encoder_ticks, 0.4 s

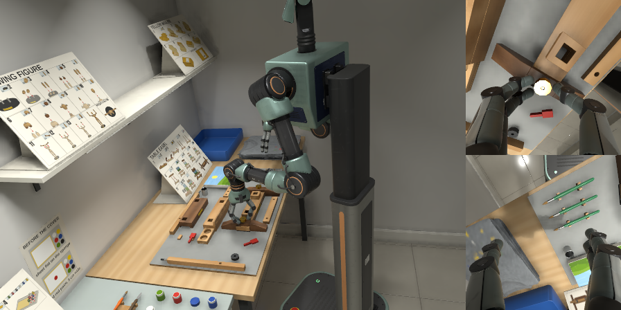R joints 5 0 107 0 -112 -90, 433 -238 162, 0 0 -100, 0 100 0, 126, tips 0 -75 146, 12 74 147, -12 74 147. L joints -29 6 119 5 -90 54, 257 258 64, 0 0 -100, -63 -78 0, 29, tips 0 24 146, 12 -23 146, -12 -23 147. Torso joints 874. Base. Camera -673 1231 992, 63 -66 -42, -76 -63 -15
2106,2048,3263,2047,774,1023,126,0,-75,146,12,74,147,-12,74,147,1716,2118,3402,2111,1029,2664,29,0,24,146,12,-23,146,-12,-23,147,874,0,0,2048

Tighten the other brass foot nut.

2106,2048,3263,2047,774,1023,126,0,-75,146,12,74,147,-12,74,147,1718,2116,3402,2108,1028,3254,30,0,23,146,12,-22,146,-12,-22,147,874,0,0,2048
